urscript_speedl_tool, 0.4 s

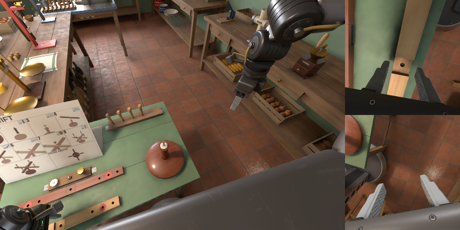R 245 392 361, 0 100 0, 59 0 81, 65. L -431 665 -11, 0 100 0, 37 0 -93, 49. Base. Camera 703, 0 80 60, 100 0 0

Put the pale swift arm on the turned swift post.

speedl(in_tool([0.000, 0.000, 0.000, 0.00, 0.00, 0.00]), a=5) # right
rq_move(103) # right
speedl(in_tool([0.000, -0.002, 0.051, 0.00, 0.00, 0.00]), a=5) # left
rq_move(142) # left
set_base([0.000, 0.000, 0.000])
